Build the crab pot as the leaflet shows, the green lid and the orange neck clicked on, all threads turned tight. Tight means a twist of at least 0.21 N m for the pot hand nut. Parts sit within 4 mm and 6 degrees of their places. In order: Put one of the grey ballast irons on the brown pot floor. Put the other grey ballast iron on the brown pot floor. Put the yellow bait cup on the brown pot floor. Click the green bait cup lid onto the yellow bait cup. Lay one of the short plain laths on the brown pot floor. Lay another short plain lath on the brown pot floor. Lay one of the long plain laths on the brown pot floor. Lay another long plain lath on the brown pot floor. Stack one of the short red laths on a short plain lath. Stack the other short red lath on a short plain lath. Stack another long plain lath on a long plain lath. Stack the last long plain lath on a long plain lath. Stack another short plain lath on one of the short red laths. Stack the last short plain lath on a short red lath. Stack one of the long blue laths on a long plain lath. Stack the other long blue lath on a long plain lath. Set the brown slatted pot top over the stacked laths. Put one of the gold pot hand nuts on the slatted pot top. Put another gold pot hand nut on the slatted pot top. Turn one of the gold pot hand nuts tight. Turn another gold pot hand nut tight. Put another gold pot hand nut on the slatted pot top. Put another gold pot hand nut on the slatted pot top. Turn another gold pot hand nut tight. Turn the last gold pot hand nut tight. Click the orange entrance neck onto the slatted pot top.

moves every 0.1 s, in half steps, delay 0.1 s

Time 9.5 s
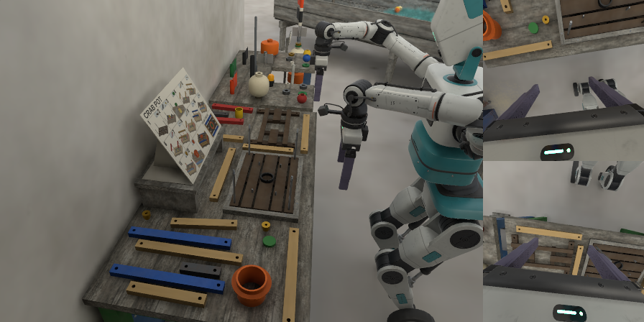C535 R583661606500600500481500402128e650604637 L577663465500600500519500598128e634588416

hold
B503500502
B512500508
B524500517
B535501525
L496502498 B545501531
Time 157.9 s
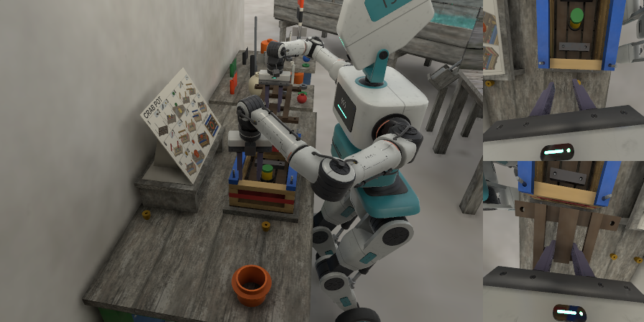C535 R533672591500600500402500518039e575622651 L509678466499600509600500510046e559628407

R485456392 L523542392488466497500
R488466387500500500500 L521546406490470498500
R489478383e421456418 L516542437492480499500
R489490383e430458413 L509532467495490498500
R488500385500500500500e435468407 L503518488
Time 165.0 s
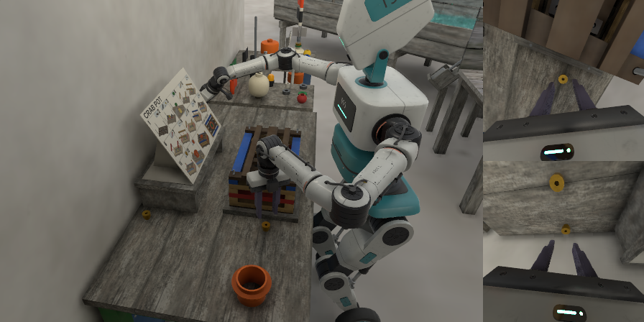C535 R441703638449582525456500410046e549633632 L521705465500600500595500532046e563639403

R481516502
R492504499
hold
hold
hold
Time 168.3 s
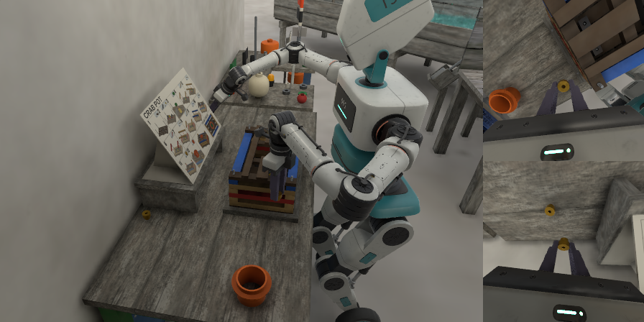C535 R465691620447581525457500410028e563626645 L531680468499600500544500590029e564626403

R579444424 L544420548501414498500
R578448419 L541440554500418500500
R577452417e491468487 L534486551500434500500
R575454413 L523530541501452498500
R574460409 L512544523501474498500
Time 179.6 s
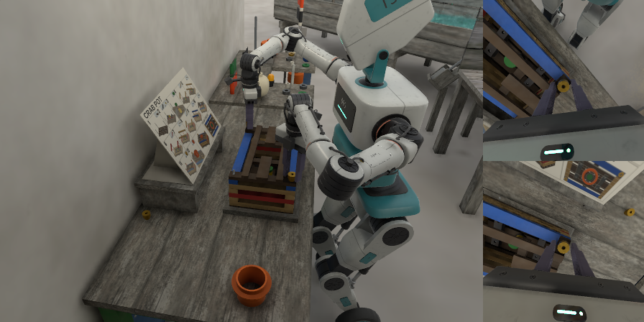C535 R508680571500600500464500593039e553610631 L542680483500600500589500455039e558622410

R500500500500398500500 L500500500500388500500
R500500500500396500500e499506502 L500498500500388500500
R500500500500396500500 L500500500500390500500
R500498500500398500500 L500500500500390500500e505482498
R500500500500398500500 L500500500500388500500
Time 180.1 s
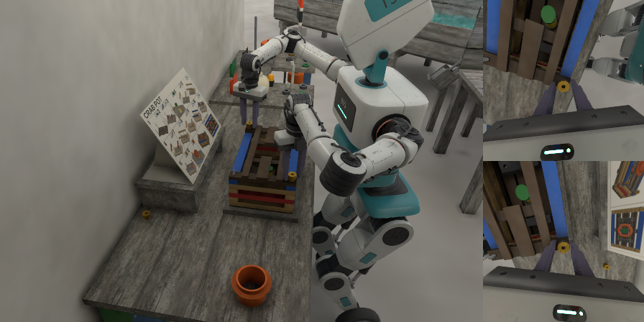C535 R508680571500600500405500531039e552612632 L542680483500600500588500547039e558619410

R500500500500398500500 L500500500500388500500
R500500500500398500500e497506501 L500500500502388501500e507484499
R500500500500396500500 L500498500500388500500
R500500500500396500500 L502498501501390498500
R500500500501398498500 L500500500500390500500e507482499
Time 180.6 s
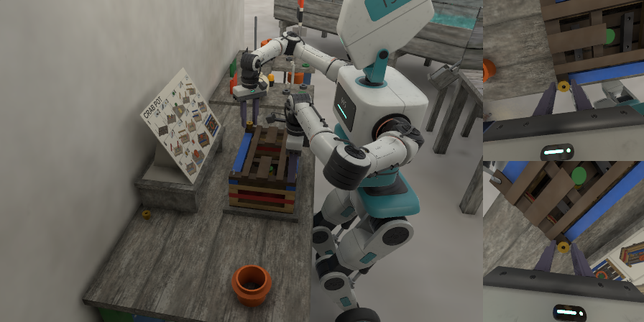C535 R508680571500600500428500431039e552615632 L542680483500600500491500600039e560615410

R500500500500414500500 L498500499500388500500
R500500500500454500500 L500500500502388501500
R500500500 L502500501500406500500
L500500500500450500500
R500500500500500500500
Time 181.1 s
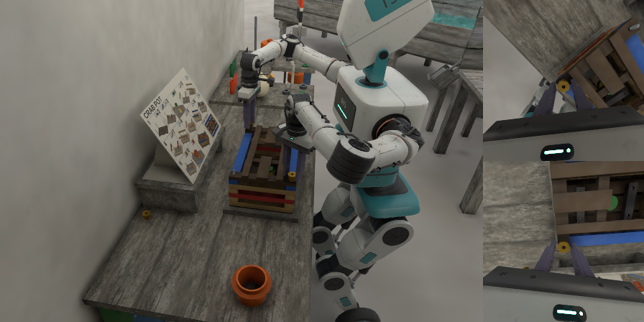C535 R508680571500600500460500408039e551617632 L542680483500600500420500560039e561611410

L500500500
hold
R500500500500500500475 L500500500500500500475
hold
hold
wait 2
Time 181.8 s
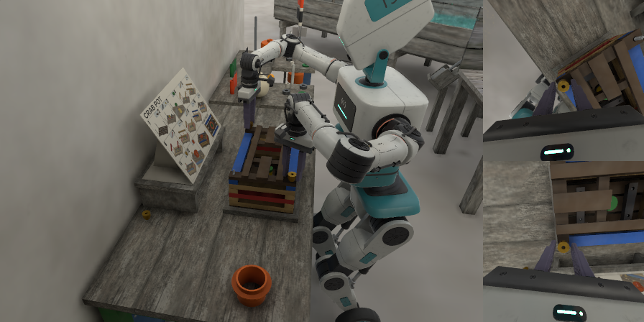C535 R508680571500600500461500408028e552617632 L542680483499600500418500558032e561611410

hold
R500500500500518500500 L500500500500518500500
R500500500500560500500e503488499 L500500500500562500500e498504499
R500500500500592500500 L500500500500598500500
R500500500500604500500 L500500500500610500500
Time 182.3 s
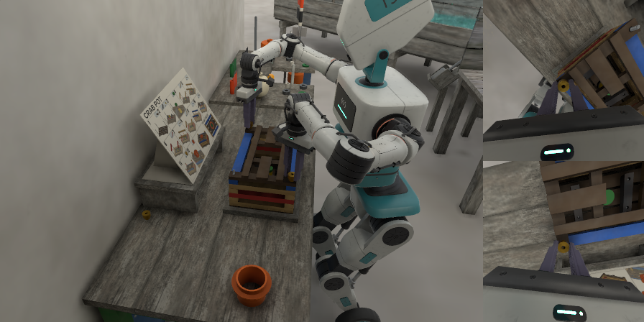C535 R508680571500600500435500424027e552615632 L542680483499600500440500580028e560613410

R500500500500608500500 L500500500500612500500
R500500500500608500500e503486497 L500500500500612500500e496512500
R500500500500608500500 L500500500500612500500
R500500500500606500500 L500500500500612500500
R500500500500606500500 L500500500500612500500
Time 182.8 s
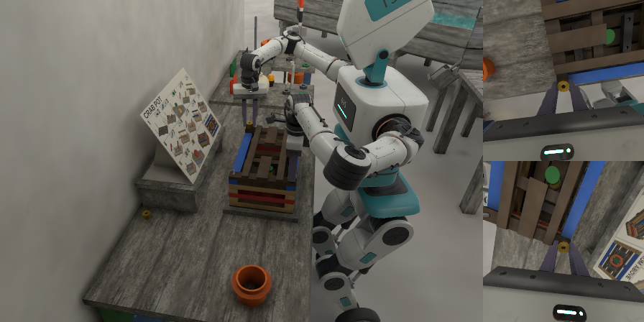C535 R508680571500600500401500516027e552613632 L542680483500600500541500591028e559617410

R500500500500608500500e502486496 L500500500500612500500e497510501
R500500500500608500500 L500500500500612500500
R500500500500608500500 L500500500500612500500
R500500500500608500500e503488497 L500500500500612500500
R500500500500606500500 L500500500500612500500
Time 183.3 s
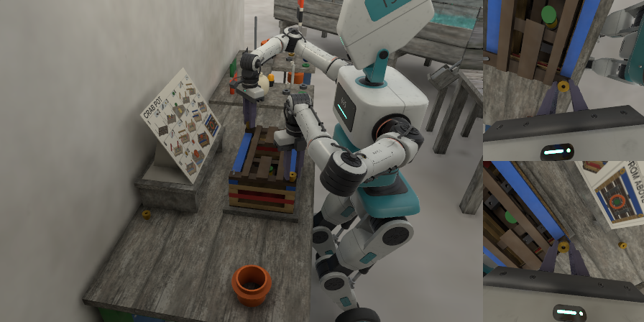C535 R508680571500600500472500596027e553609631 L542680483500600500600500497028e558622410

R500500500500606500500 L500500500500612500500e497508501
R500500500500608500500 L500500500500612500500
R500500500500608500500e504482495 L500500500500612500500
R500500500500608500500 L500500500500612500500
R500500500500608500500 L500500500500612500500
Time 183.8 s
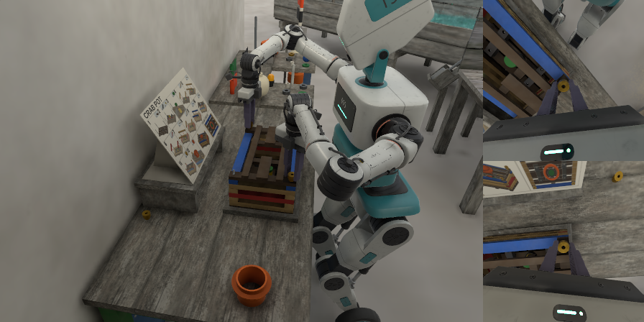C535 R508680571500600500559500581027e554606630 L542680483500600500555500416028e557625410

R500500500500606500500 L500500500500612500500e498510499
R500500500500606500500 L500500500500612500500
R500500500500608500500e505482494 L500500500500612500500
R500500500500590500500 L500500500500612500500
R500500500500548500500 L500500500500612500500e498512499
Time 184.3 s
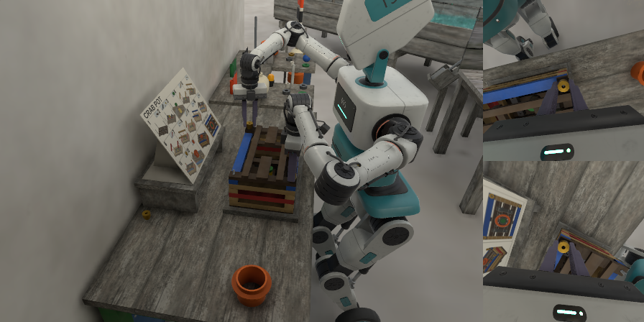C535 R508680571500600500600500493027e555602629 L542680483500600500453500412028e556629411

L500500500500594500500
L500500500500550500500
R500500500500500500500
L500500500500502500500
hold
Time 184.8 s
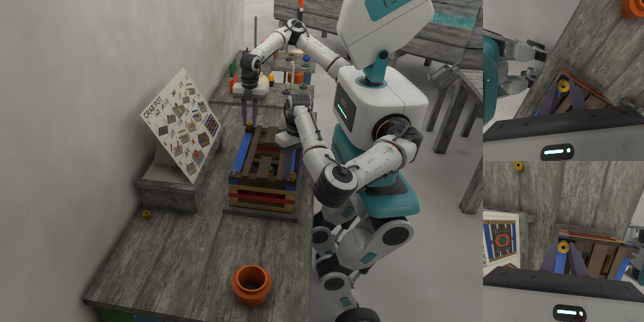C535 R508680571500600500598500481027e555601629 L542680483500600500414500449028e555630411

hold
R500500500500500500512 L500500500500500500511
hold
hold
hold
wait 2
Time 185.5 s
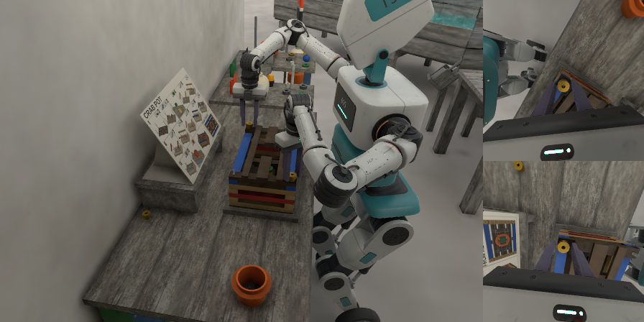C535 R508680571500600500598500481039e555601629 L542680483500600500414500449039e555630411

R500500500500482500500 L500500500500482500500
R500500500500440500500 L500500500500438500500
R500500500500404500500 L500500500500404500500e504486495
R500500500500390500500 L500500500502392501500
R500500500500390500500e498512505 L500500500500390500500
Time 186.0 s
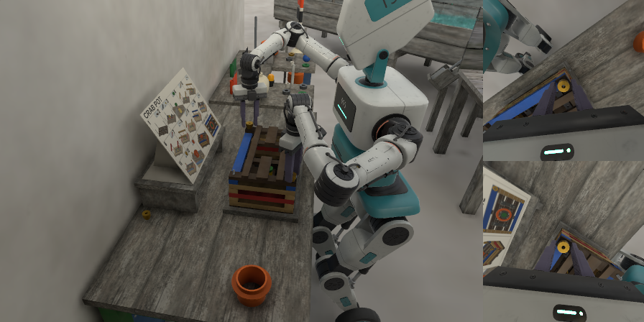C535 R508680571500600500591500542039e554605630 L542680483500600500460500408039e556628410

R500500500500390500500 L500500500500390500500
R500500500500388500500 L500500500500388500500
R500502500500390500500 L500500500500388500500e503486497
R500500500500390500500 L500500500500390500500
R500500500500388500500e497510501 L500500500500390500500
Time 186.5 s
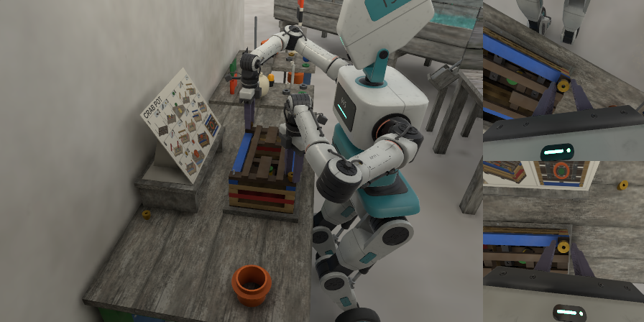C535 R508680571500600500509500600039e553608631 L542680483500600500560500420039e557625410

R500500500500390500500 L500500500500390500500e504482500
R500500500500390500500 L500498500500388500500
R500500500500390500500 L500498500500388500500
R500500500500390500500e500508504 L500500500500390500500
R499500502500388500500 L500500500500390500500
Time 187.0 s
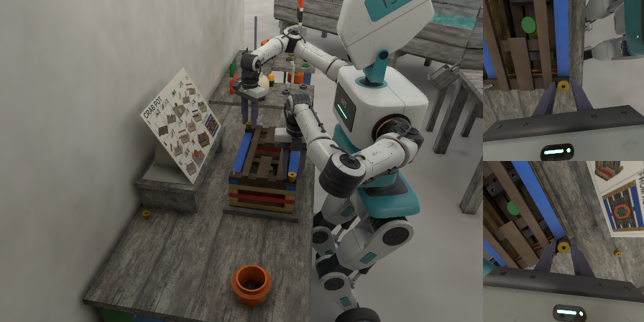C535 R508680571500600500418500557039e553612632 L542680483499600500599501514039e558621410

R500500500500388500500 L502500501500390500500e505482498
R500500500500390500500 L500500500500390500500
R500500500500390500500 L500500500500388500500
R500500500501390498500e497508501 L500500500502388501500
R500500500501390498500 L500500500502390501500
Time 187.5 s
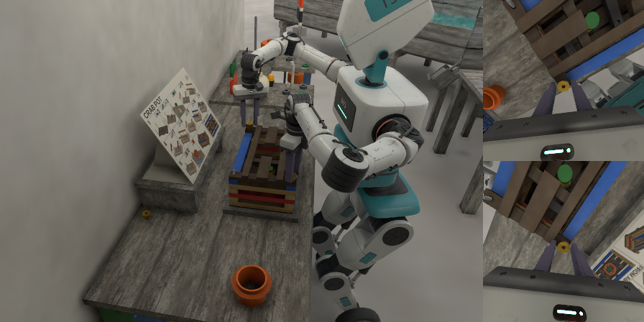C535 R508680571500600500410500456039e552615632 L542680483499600500537500593039e559617410

R500500500500388500500 L500500500501390498500e506480501
R500502500500388500500 L500500500501390498500
R500500500500390500500e498504499 L500500500500390500500
R500500500500390500500 L500500500500388500500
R500500500500390500500 L500500500500388500500
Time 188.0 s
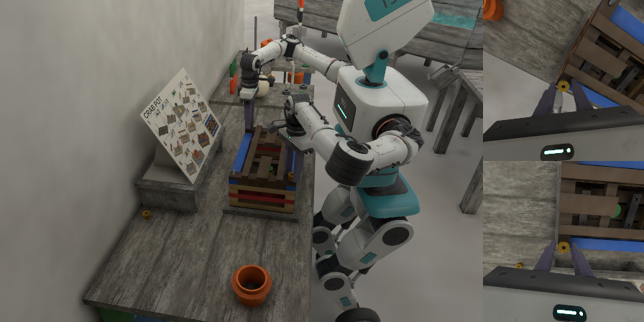C535 R508680571500600500494500400039e552617632 L542680483500600500437500578039e561612410

R500500500500390500500e496508498 L499500502500390500500
R500500500500406500500 L500500500500408500500
R500500500500450500500 L500500500500450500500
R500500500500486500500 L500500500
hold
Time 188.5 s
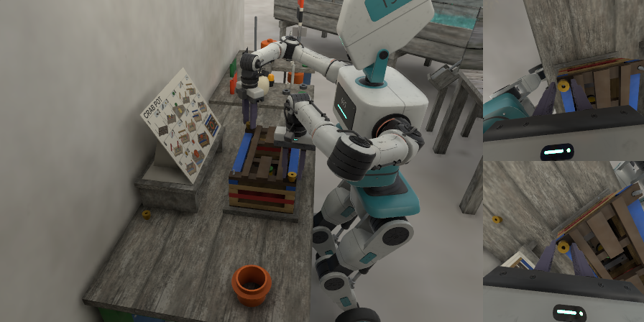C535 R508680571500600500556500417039e551619633 L542680483500600500403500524039e561610410

hold
R500500500500500500475 L500500500502500501475
hold
L500500500500500500500
hold
hold
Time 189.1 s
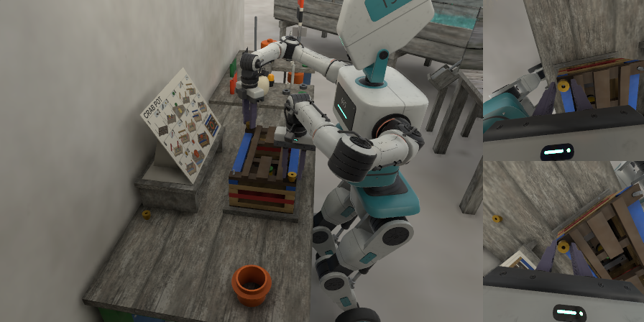C535 R508680571500600500556500417027e551619632 L542680483500600500403500524028e561610410

hold
R500500500500518500500 L500500500500518500500
R500500500500562500500 L500500500500560500500e498504499
R500500500500596500500 L500500500500596500500
R500500500500608500500e503488499 L500500500500610500500
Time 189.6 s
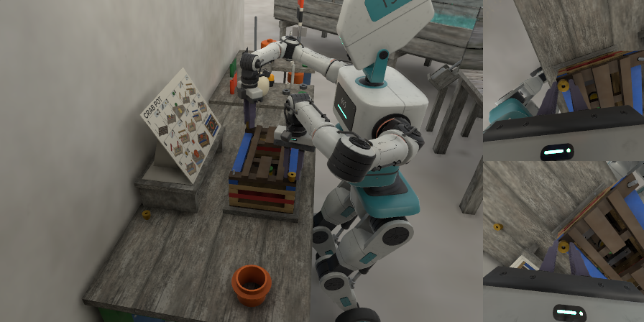C535 R508680571500600500528500404027e551618632 L542680483500600500415500553028e561611410

R500500500500610500500 L500500500500612500500
R500500500500612500500 L500500500500610500500e496512498
R500500500500612500500 L500500500500610500500
R500500500500610500500e502486496 L500500500500612500500
R500500500500610500500 L500500500500612500500
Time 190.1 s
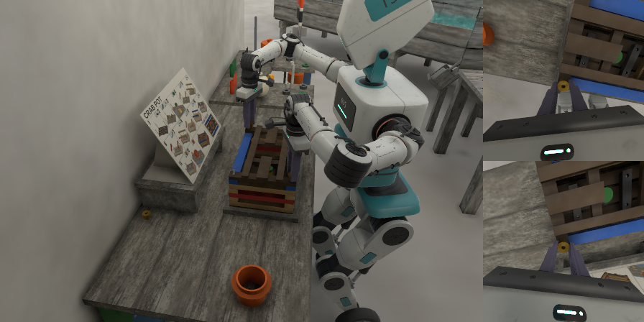C535 R508680571500600500430500428027e552615632 L542680483500600500504500600028e559616410

R500500500500612500500 L500500500500610500500
R500500500500612500500 L500500500500610500500e498508499
R500500500500610500500 L500500500500612500500
R500500500500610500500e502486496 L500500500502612501500
R500500500500612500500 L500500500502610501500
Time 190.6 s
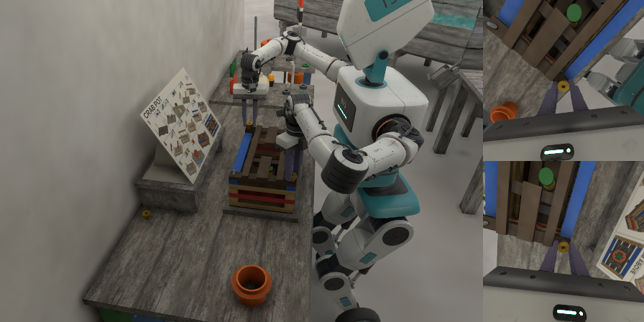C535 R508680571500600500403500526027e553613632 L542680483500600500589500545028e558620410

R500500500500612500500 L500500500500610500500
R500500500500610500500e503486497 L500500500499612502500
R500500500500610500500 L500500500500612500500
R500500500500612500500 L500500500500610500500e497508501
R500500500500612500500 L500500500500610500500
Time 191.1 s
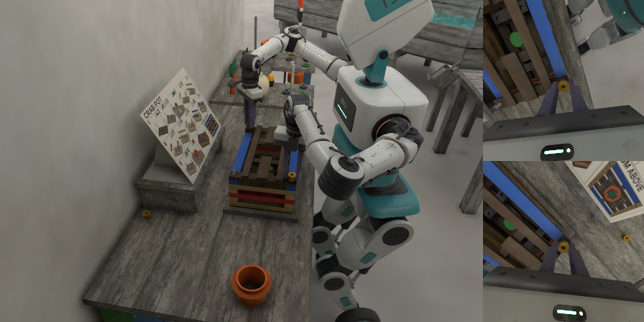C535 R508680571500600500485500599027e553609631 L542680483500600500577500436028e557624410

R500500500500610500500 L500500500500612500500
R500500500500610500500e504484495 L500500500500612500500
R500500500500612500500 L500500500500610500500e498510499
R500500500500612500500 L500500500500610500500
R500500500500610500500 L500500500500612500500
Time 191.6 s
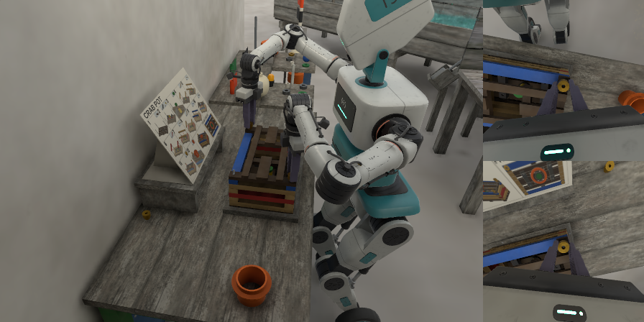C535 R508680571500600500572500569027e554605630 L542680483500600500493500400028e556627411

R500500500500610500500 L500500500500612500500e499510497
R500500500500612500500 L500500500500610500500
R500500500500594500500e505482494 L500500500500594500500
R500500500500550500500 L500500500500550500500
L500500500500514500500
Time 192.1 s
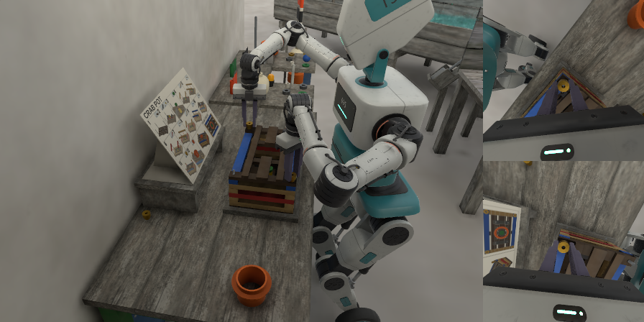C535 R508680571500600500598500482027e555602629 L542680483500600500415500447028e555630411

R500500500500502500500
hold
hold
R500500500500500500512 L500500500500500500511
hold
hold
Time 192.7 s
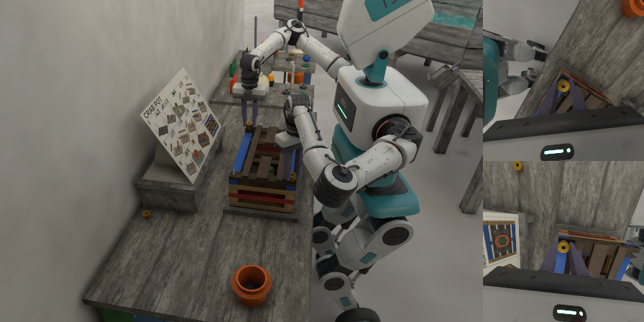C535 R508680571500600500598500480039e555602629 L542680483500600500414500449028e555630411

hold
hold
hold
R500500500500482500500 L500500500500482500500
R500500500500438500500 L500500500500440500500
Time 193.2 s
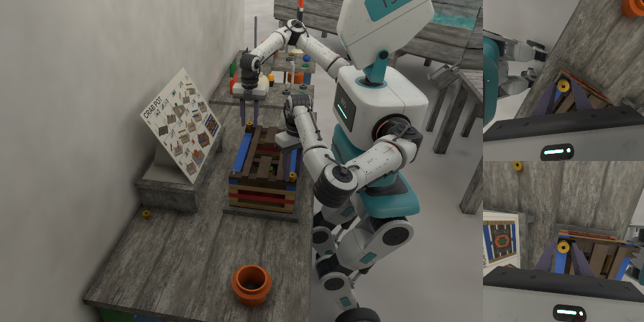C535 R508680571500600500599500485039e555602629 L542680483500600500417500445039e555630411

R500500500500402500500 L500500500500404500500e504486495
R500500500500390500500 L500500500500390500500
R500500500500388500500 L500500500500388500500
R500500500500388500500e499510506 L500500500500390500500
R500500500500388500500 L500500500500390500500
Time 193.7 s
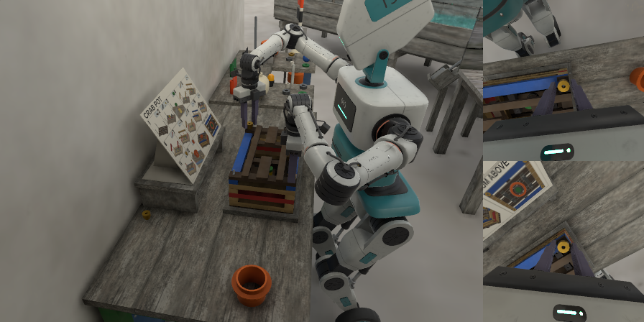C535 R508680571500600500557500582039e554606630 L542680483500600500511500401039e556627411

R500500500500388500500 L500500500500390500500e504486495
R500502500500388500500 L500500500500390500500
R500500500500388500500 L500500500500388500500
R500500500500388500500 L500500500500388500500e505484498
R500500500500388500500e500512504 L500500500500390500500
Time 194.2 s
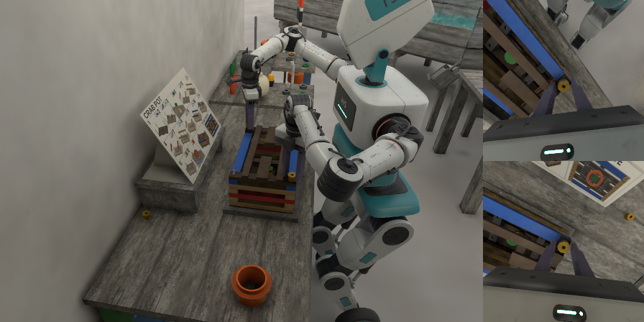C535 R508680571500600501465500594039e553610631 L542680483500600500588500452039e557623410

R500500500498388499500 L500498500500390500500
R500500500500388500500e499506502 L501500498500390500500
R499500502500388500500 L500500500500390500500
R500500500500388500500 L500500500500388500500
R500500500500388500500 L500500500500388500500e504482500
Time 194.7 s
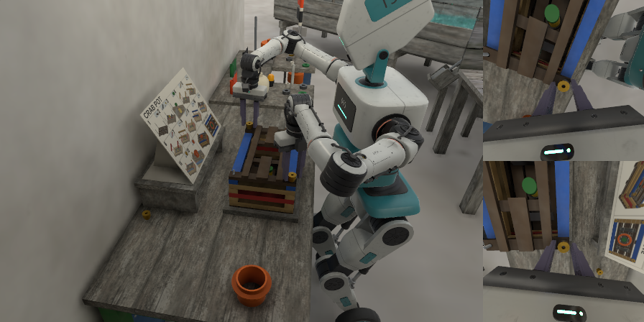C535 R508680571500600500400500504039e552613632 L542680483499600500579501561039e558620410

R500500500500386500500 L502500501501390498500
R500500500500388500500e499506502 L500500500500390500500
R498500499500388500500 L500500500500390500500
R500500500500388500500 L500500500502390501500
R500500500500388500500 L500500500500388500500e505484498
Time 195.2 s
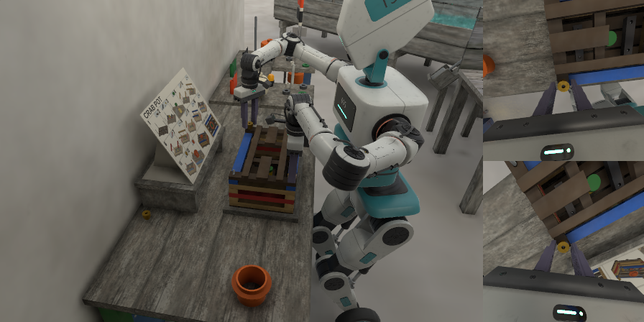C535 R508680571500600500440499420039e552616633 L542680483499600500496500600039e560616410

R500500500502406501500 L500500500501388498500
R500500500502450501500 L500500500500390500500
R500500500501486498500 L500500500500408500500e506482501
R500500500 L500500500500450500500
R500500500500500500500
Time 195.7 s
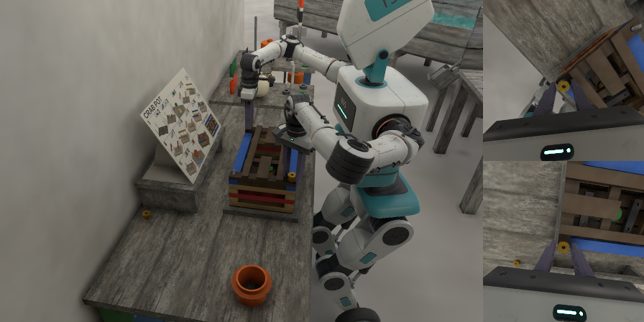C535 R508680571500600500480500402039e551617632 L542680483500600500422500563039e561611410

hold
R500500500
L500500500500482500500
L500500500500440500500
R500500500500500500475 L500500500500422500475
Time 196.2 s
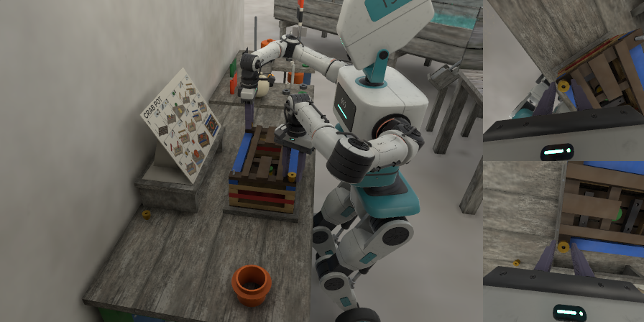C535 R508680571500600500480500402039e551617632 L542680483500600500411500545039e561611410

L500500500500452500500
hold
hold
hold
hold
